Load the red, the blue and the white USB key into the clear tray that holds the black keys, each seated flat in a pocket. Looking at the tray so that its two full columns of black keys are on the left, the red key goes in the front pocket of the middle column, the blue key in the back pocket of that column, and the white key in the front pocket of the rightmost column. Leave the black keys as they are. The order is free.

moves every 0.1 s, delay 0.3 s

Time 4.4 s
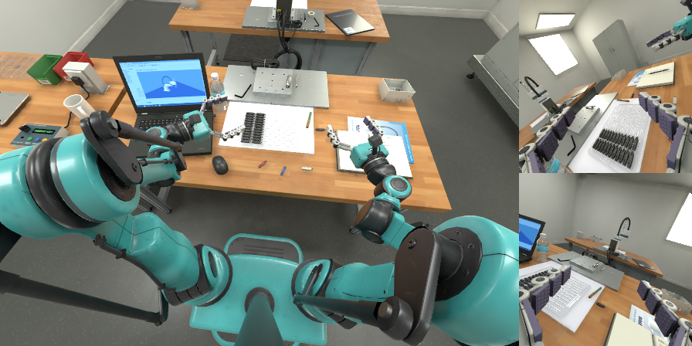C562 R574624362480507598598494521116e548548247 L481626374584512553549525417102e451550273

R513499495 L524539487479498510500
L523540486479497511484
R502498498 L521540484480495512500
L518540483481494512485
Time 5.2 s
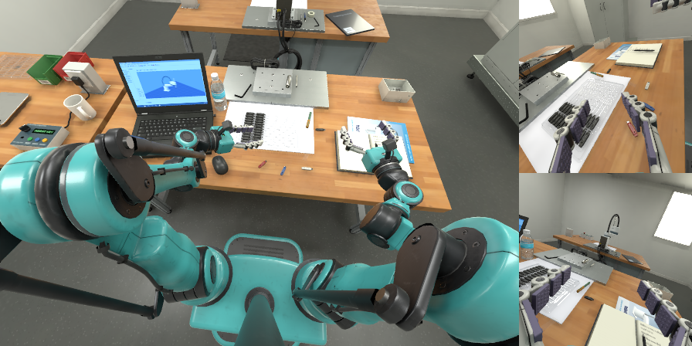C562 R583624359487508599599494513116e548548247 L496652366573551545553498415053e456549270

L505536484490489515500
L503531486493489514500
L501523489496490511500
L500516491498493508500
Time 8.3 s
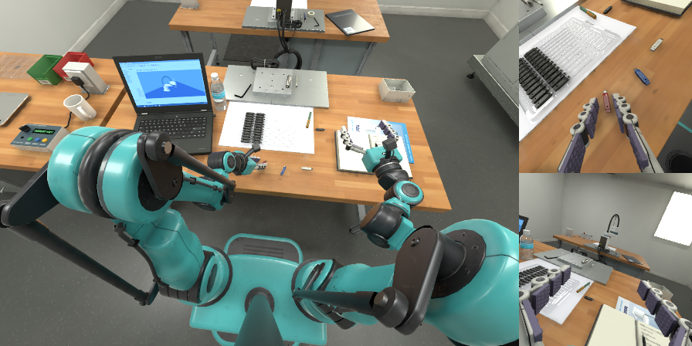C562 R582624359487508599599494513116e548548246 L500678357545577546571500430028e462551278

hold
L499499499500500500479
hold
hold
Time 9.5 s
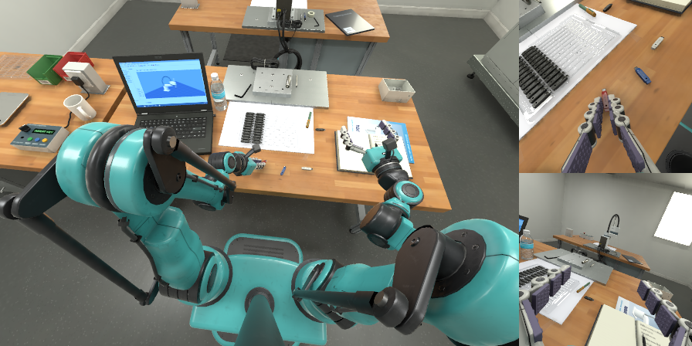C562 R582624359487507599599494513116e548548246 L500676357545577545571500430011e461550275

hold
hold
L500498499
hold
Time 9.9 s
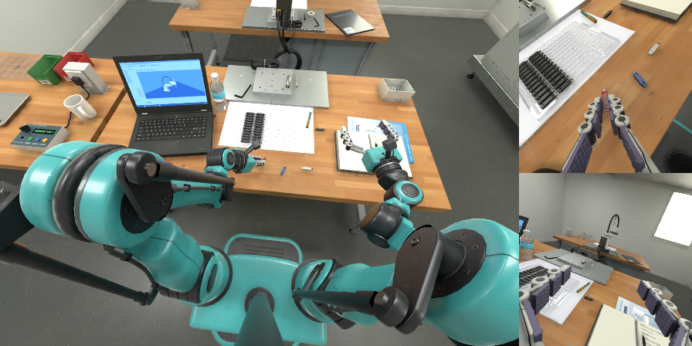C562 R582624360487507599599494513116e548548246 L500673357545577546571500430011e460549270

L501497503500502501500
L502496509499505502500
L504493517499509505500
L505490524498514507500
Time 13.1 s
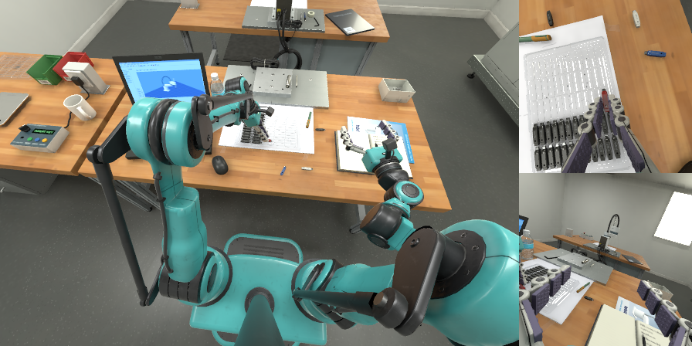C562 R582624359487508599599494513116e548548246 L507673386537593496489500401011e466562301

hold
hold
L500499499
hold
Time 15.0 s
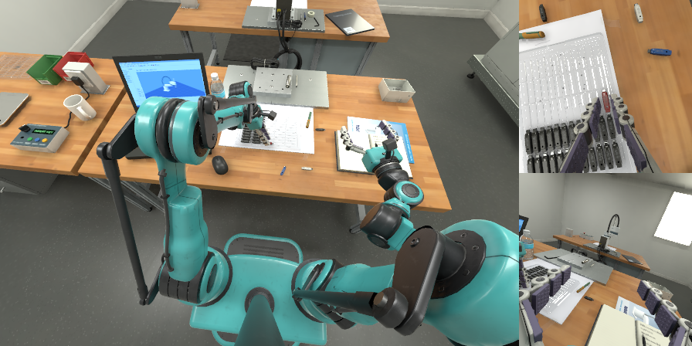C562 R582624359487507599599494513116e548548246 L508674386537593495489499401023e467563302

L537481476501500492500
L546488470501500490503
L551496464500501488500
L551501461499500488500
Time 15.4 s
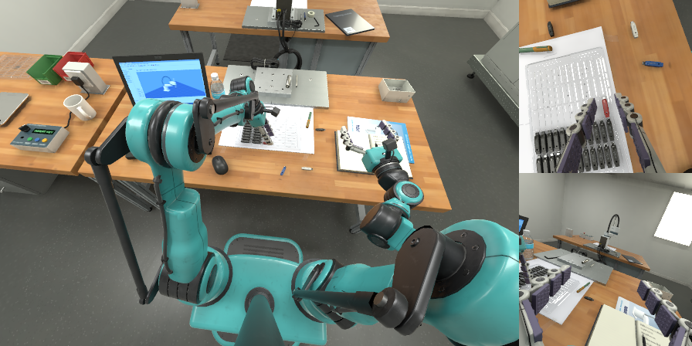C562 R582624359487507599599494513116e548548246 L516667381542591496489501401038e467560297

L549505458498500487500
L546508457498500488500
L540510459498500488500
L534510463498500490503
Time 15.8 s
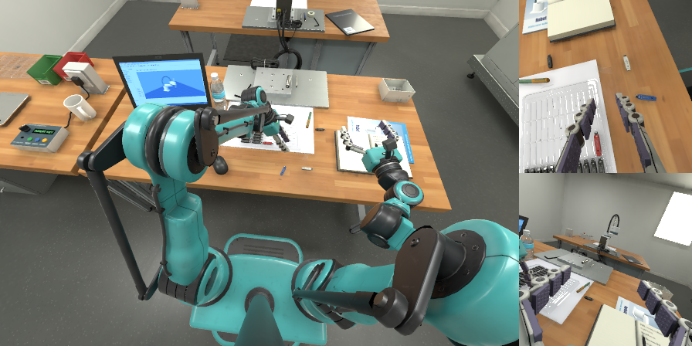C562 R582624359487507599599494513116e548548246 L533668369554584496489502401039e470558292

L525509470498500492500
L517508477498501494500
L509504486
hold
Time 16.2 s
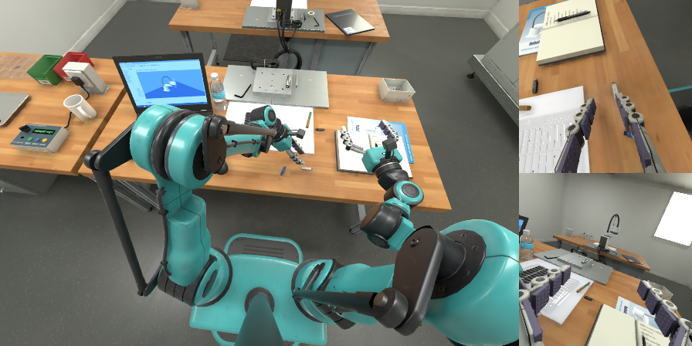C562 R582624359487507599599494513116e548548246 L544672357562578494489501401042e473558291

hold
L499499499
hold
hold
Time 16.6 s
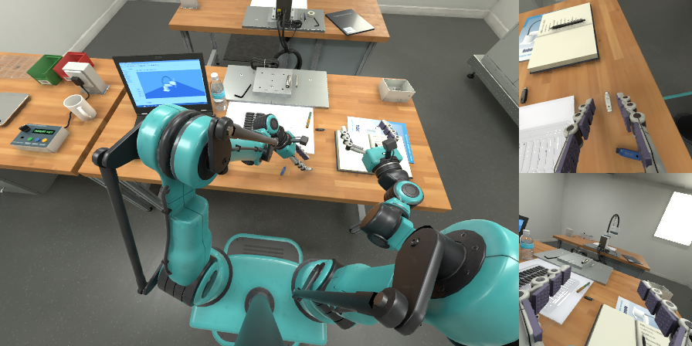C562 R582624359487507599599494513116e548548246 L546673355564577493489500401042e474558291

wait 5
L501504498500499500487
L502510498500499500485
L502513498
L501512499
L500510499
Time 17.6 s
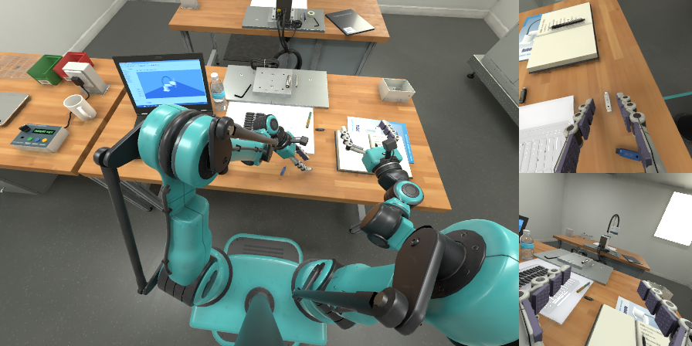C562 R582624359487507599599494513116e548548246 L546675355564577493489500401029e475559292

L500508499
hold
L500502499
L499500499
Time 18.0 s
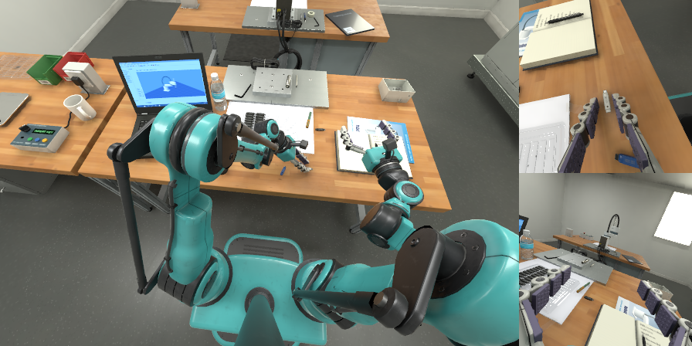C562 R582624359487508599599494513116e548548246 L547679354564576493490500401027e476561295

hold
hold
L499498499500500500479
hold
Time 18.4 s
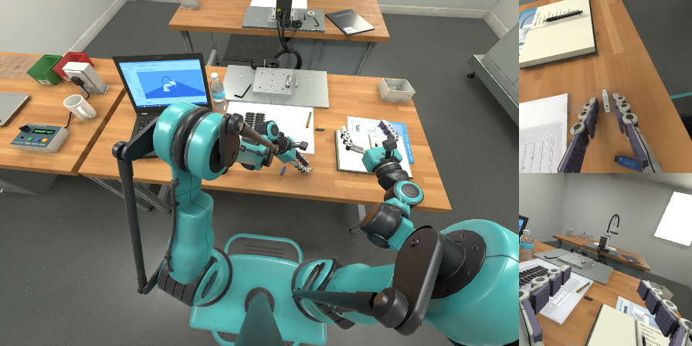C562 R582624359487507599599494513116e548548246 L547680354564577493489500401027e477561296

hold
hold
hold
hold
L499495500
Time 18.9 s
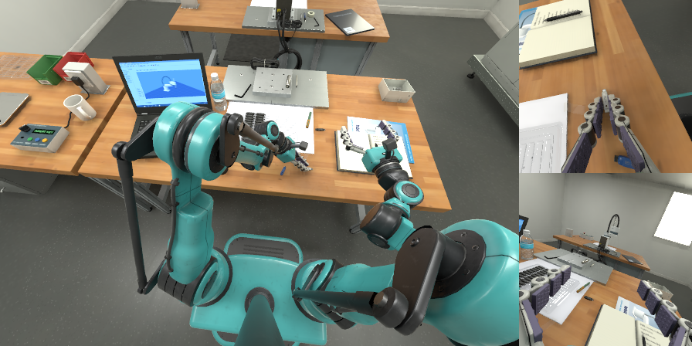C562 R582624359487507599599494513116e548548246 L547679354564577493489500401011e477561296

L499489500
L499483500
L500480499
L500483499
L500489499
hold
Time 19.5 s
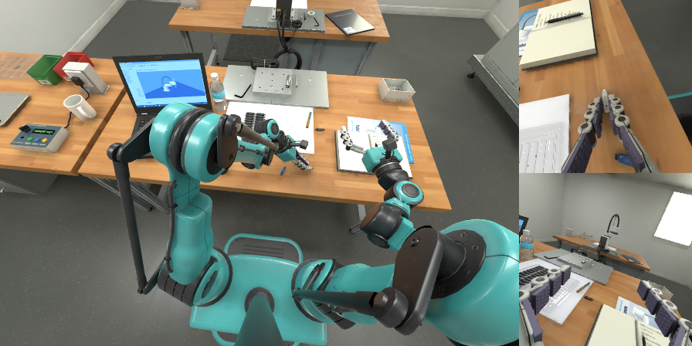C562 R582624359487507599599494513116e548548246 L547676354564577493489500401011e475559293

L499497499
hold
hold
L496494506501500501500
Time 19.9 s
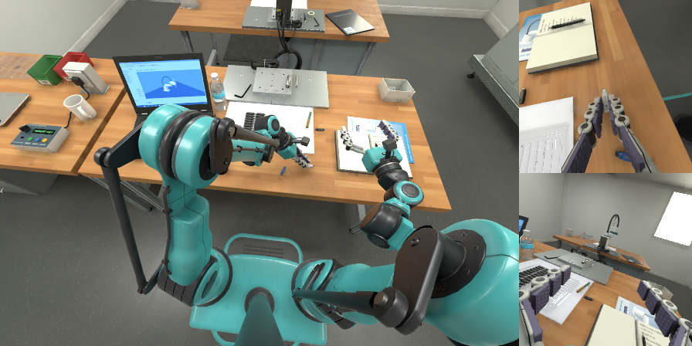C562 R582624359487507599599494513116e548548246 L547673354564577493490500401011e475558291

L491490514501500503500
L485484524501500505500
L479480531502500507500
L472479537502499508500
L466481541502499509500
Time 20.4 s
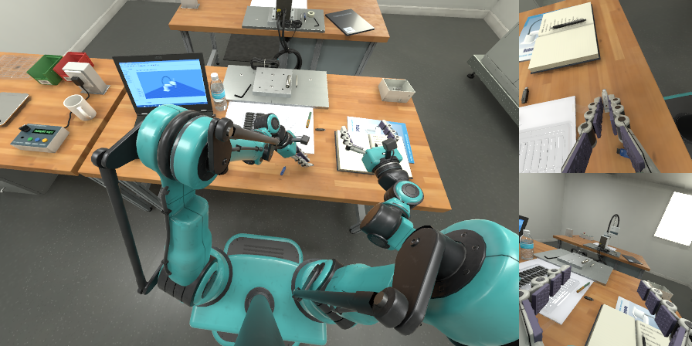C562 R582624359487507599599494513116e548548246 L545671358562578494489500401011e473558291

L461486542502499510500
L459492542501499511500
L461498537501499510500
L465502532501499509500
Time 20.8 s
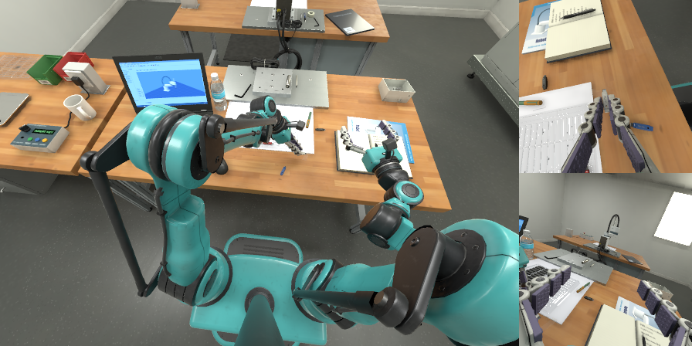C562 R582624359487507599599494513116e548548246 L535665371554584495490501401011e471557292

L472504523501499507500
L479504516500499506500
L487502509
hold
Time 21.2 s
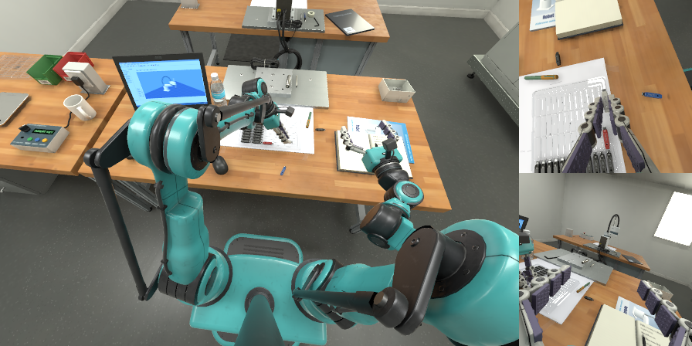C562 R582624359487508599599494513116e548548246 L523665382545589496491501400011e469560296

hold
hold
hold
hold
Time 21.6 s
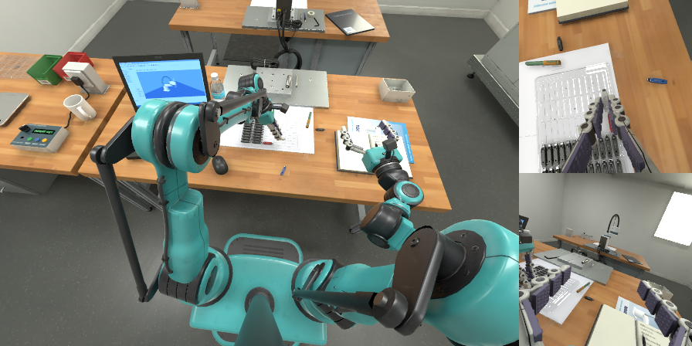C562 R582624359487507599599494513116e548548246 L520666385542591496491500400011e469561298

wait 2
L507503498
L516507497
L525512497501500501500
L529514496
L526514496
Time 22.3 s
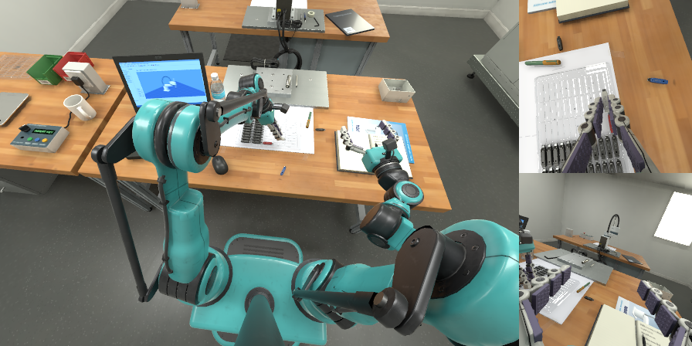C562 R582624359487507599599494513116e548548246 L522667385542591496491500400011e470561299

L521512496500500501500
L513510498
L508508499
L504506499
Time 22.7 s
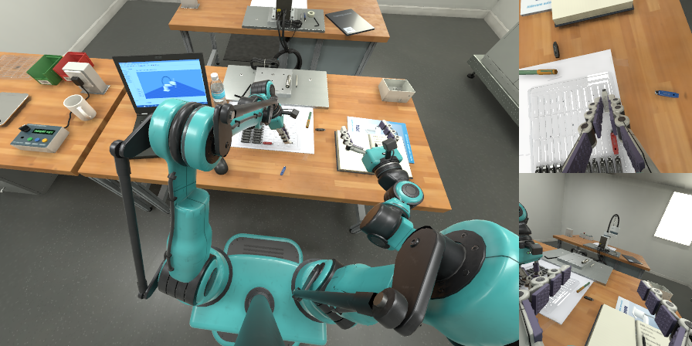C562 R582624359487508599599494513116e548548246 L530672384541591497491501400011e474563301

L502504499
hold
L500500499
hold
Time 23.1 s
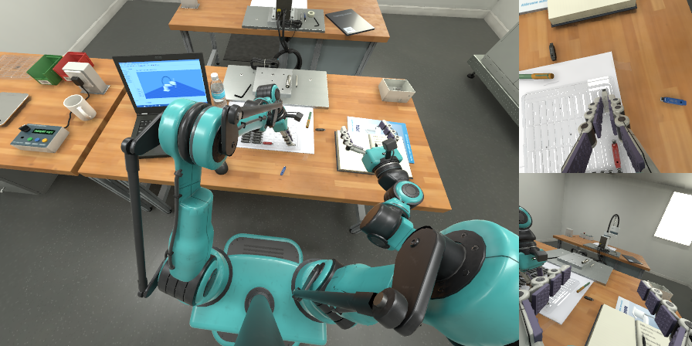C562 R582624359487507599599494513116e548548246 L533675383540592497491500400011e476565302

hold
hold
L499498499500500500510
L499498499500500500509
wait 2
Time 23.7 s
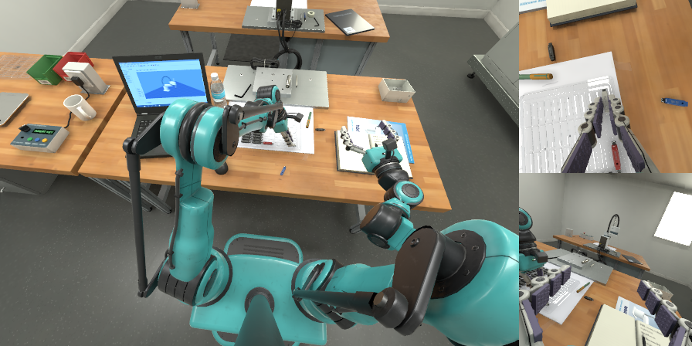C562 R582624359487507599599494513116e548548246 L533676383540592497491500400011e476565302

hold
hold
hold
hold
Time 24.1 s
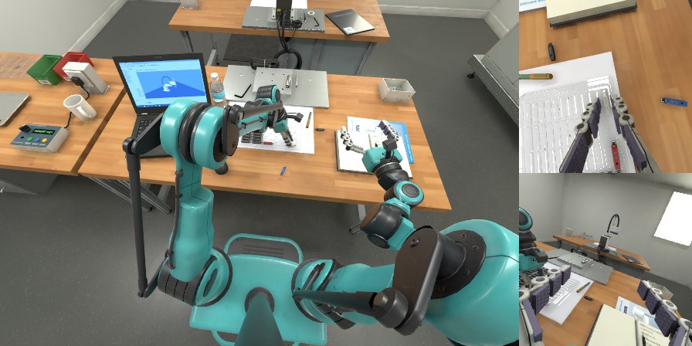C562 R582624359487507599599494513116e548548246 L533675383540592497491500400020e476565302

L500488499500499500509
L499478498501497500513
L499473492502491500500
R499498498 L498476486503485500500
L497484481503480499500
L496491478503477499505
L494497476504476498500
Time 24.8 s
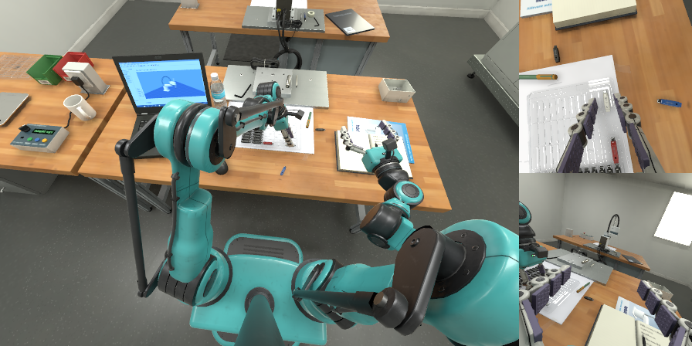C562 R582624359487507599599494513116e548548246 L533669382540592501499502400033e474561296

L493500474504476497500
L491501473504476495500
L490501472504476494505
L489503471504476493500
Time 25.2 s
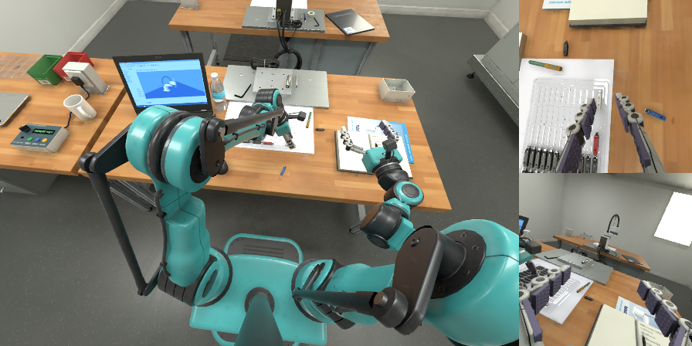C562 R582624359487507599599494513116e548548246 L531667375539591516526505404038e471555285

L488505469504477492500
L487507468505478491500
L485508467505478490500
L485509468504480489500
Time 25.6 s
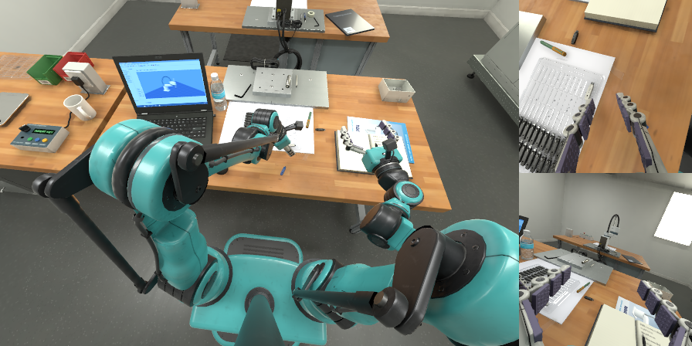C562 R582624359487507599599494513116e548548246 L528669365540586531552507415043e468551275

L486508470503482489500
L488506475502487491500
L490504480502491494500
L494501488501495496500
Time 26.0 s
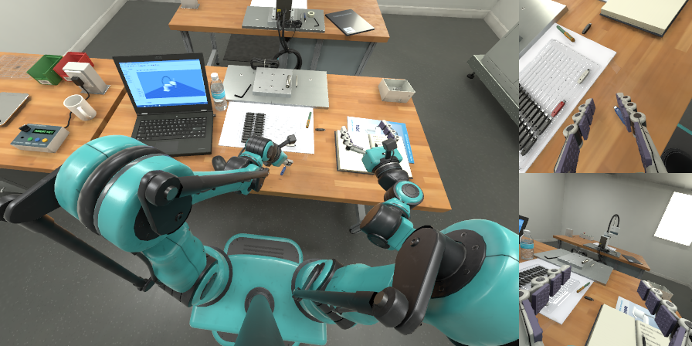C562 R582624359487507599599494513116e548548246 L524672355541580545571503430043e466549270

L497500494
hold
hold
hold
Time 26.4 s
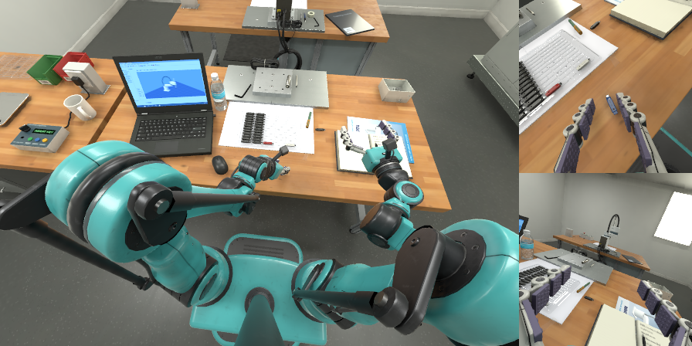C562 R582624359487507599599494513116e548548246 L522673350542576549576500436043e466549268

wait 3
L500504498
L500509497500500501500
L500512497
L500511498
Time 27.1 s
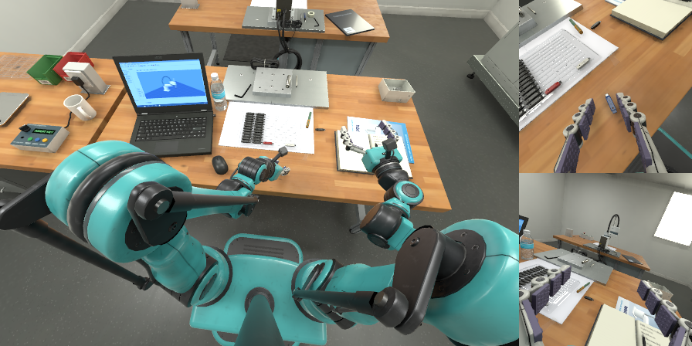C562 R582624359487507599599494513116e548548246 L521673350542576549577500436043e466549269

L500509499
L500508499
L500505499
L499503499
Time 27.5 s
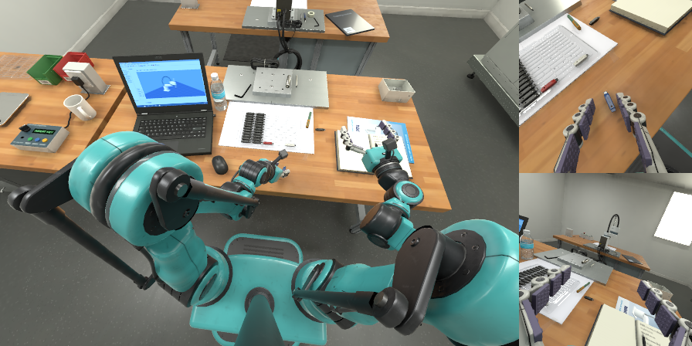C562 R582624359487508599599494513116e548548246 L522677350541577549577500436043e469551274

hold
hold
hold
L500498499500500500463
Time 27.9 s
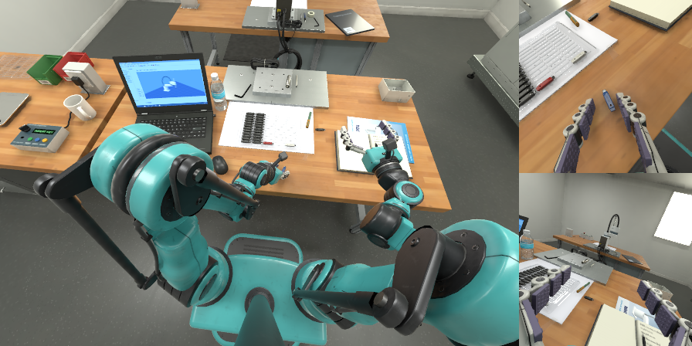C562 R582624359487507599599494513116e548548246 L522679350541577549577500436043e471552277

hold
hold
hold
hold
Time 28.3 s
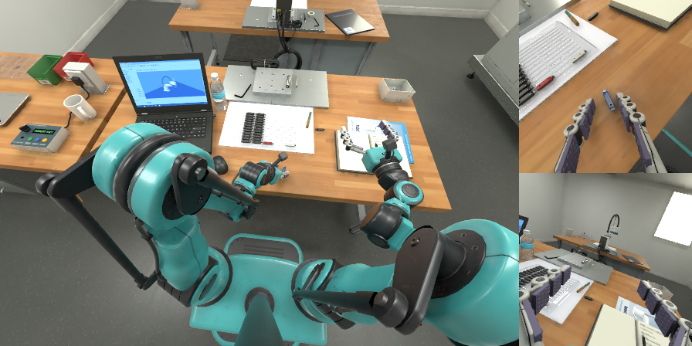C562 R582624359487507599599494513116e548548246 L522679350541577549577500436025e471552277

hold
L499498500
L499492499
L499486499
L499481499
L499481499
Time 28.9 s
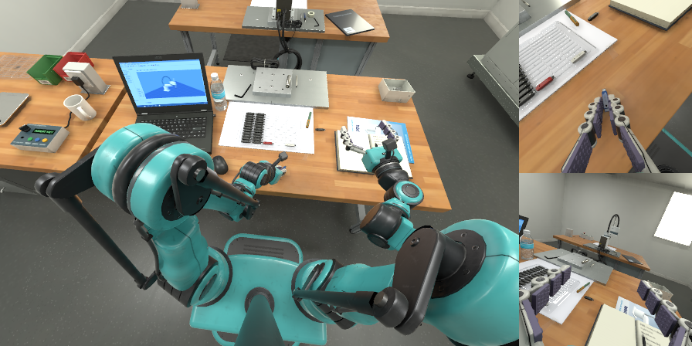C562 R582624359487507599599494513116e548548246 L522678350541577549577500436011e470551276

L499486499
hold
L500496499
hold
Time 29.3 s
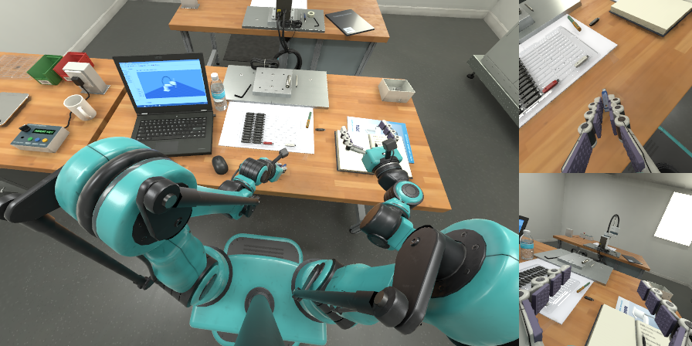C562 R582624359487507599599494513116e548548246 L522674350541577549577500436011e466549268

hold
hold
L502498509500501501500
L505497521499503503500
L509495536498507506500
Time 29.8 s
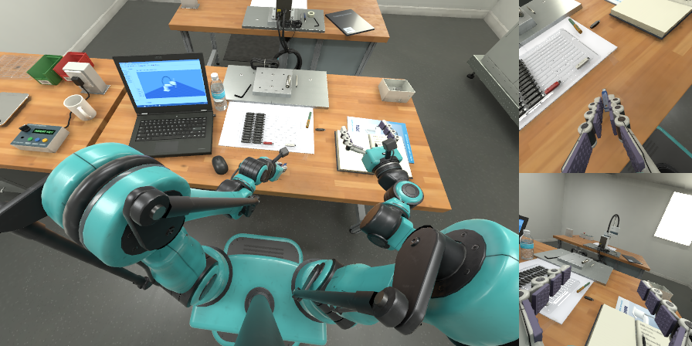C562 R582624359487507599599494513116e548548246 L522673350541577549577500436011e465549268

L511494547498509508500
L511491556497512509500
L510490561497513509500
L507488565497515509500
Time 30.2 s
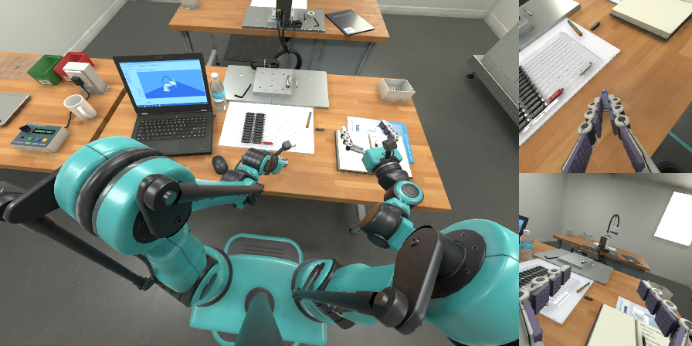C562 R582624359487507599599494513116e548548246 L524672359540580545572503431011e467550272

L504487566497516509500
L500486566497517508500
L496486565496518507500
L492488565496520506500
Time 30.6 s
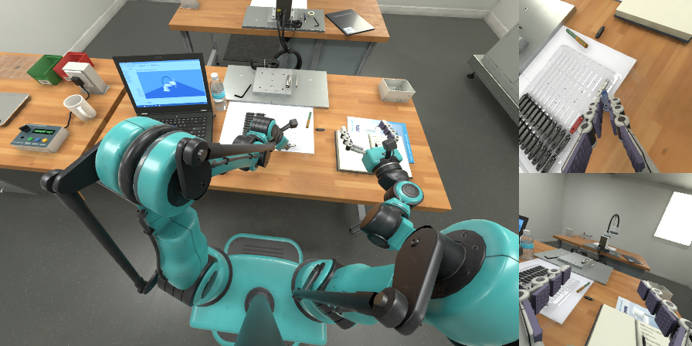C562 R582624359487508599599494513116e548548246 L527669383537587534558507419011e470554283

L488489564496522504500
L483491561496523503500
L478493557496523502500
L474497552497523500500
